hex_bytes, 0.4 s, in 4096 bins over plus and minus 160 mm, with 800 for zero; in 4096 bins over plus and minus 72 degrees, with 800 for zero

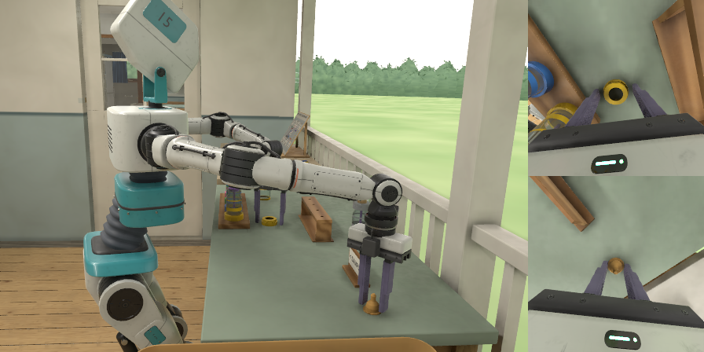R 256 471 860, -1 100 0, 74 0 -68, 39. L 31 479 1447, 0 100 0, 97 0 -23, 78. Base. Camera 493, 0 21 98, 100 -2 0

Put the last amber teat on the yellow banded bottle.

7FC80082E800800800B8E8048058048008008006CC800800800
